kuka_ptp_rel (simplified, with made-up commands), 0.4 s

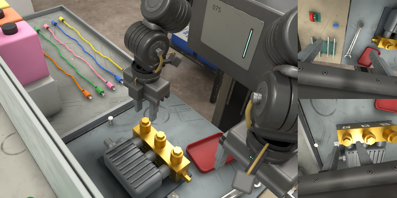R joints 124 -12 -111 77 -69 39 -12, 501 68 140, 0 0 -100, -21 98 0, 40. L joints 144 36 -137 96 -78 40 136, 506 375 216, 0 0 -100, 0 -100 0, 110. Torso joints 622. Camera 785 457 650, -43 -58 -69, -81 59 2

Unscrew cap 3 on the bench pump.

R: PTP_REL {A1 -1.46, A2 0.05, A3 1.40, A4 -0.42, A5 -1.95, A6 -1.56, A7 32.39}
R: GRIP(44.0)
L: PTP_REL {A1 -0.04, A2 0.05, A3 0.02, A4 0.06, A5 0.04, A6 -0.06, A7 0.06}
